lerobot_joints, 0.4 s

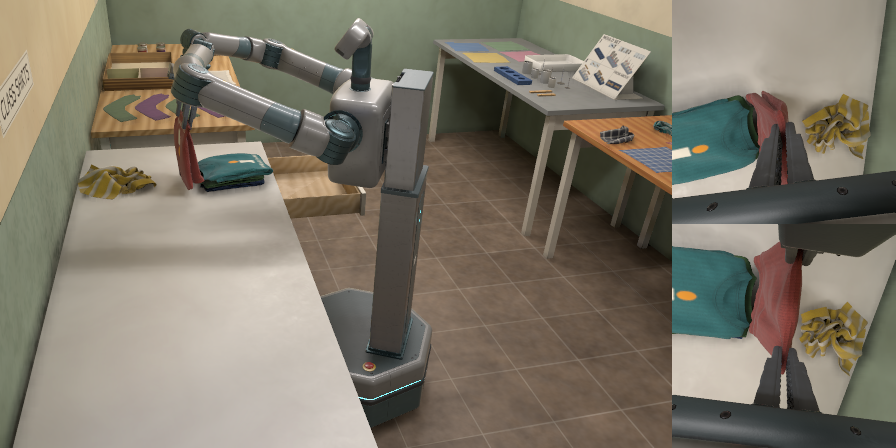R joints 101 19 -81 78 93 -90 -66, 716 -31 1038, 18 18 -97, 78 57 25, 8. L joints 114 20 -97 95 97 -92 20, 639 73 1038, 22 12 -97, 77 58 25, 7. Torso joints 606. Base. Camera -360 1911 1805, 21 -85 -49, -96 -26 4
{"right_j1.pos": 100.9, "right_j2.pos": 18.7, "right_j3.pos": -81.0, "right_j4.pos": 78.1, "right_j5.pos": 93.2, "right_j6.pos": -90.0, "right_j7.pos": -65.8, "right_grip.pos": 6, "left_j1.pos": 113.5, "left_j2.pos": 20.1, "left_j3.pos": -97.0, "left_j4.pos": 95.2, "left_j5.pos": 97.5, "left_j6.pos": -92.4, "left_j7.pos": 20.1, "left_grip.pos": 6, "t1.pos": 605.6, "forward.pos": 0.0, "left.pos": 0.0, "turn_left.pos": 0.0}

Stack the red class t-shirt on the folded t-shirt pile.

{"right_j1.pos": 101.0, "right_j2.pos": 25.5, "right_j3.pos": -80.1, "right_j4.pos": 89.7, "right_j5.pos": 94.6, "right_j6.pos": -91.1, "right_j7.pos": -60.9, "right_grip.pos": 5, "left_j1.pos": 114.9, "left_j2.pos": 17.4, "left_j3.pos": -96.2, "left_j4.pos": 100.0, "left_j5.pos": 100.1, "left_j6.pos": -92.3, "left_j7.pos": 27.6, "left_grip.pos": 5, "t1.pos": 607.5, "forward.pos": 0.0, "left.pos": -0.1, "turn_left.pos": 0.0}
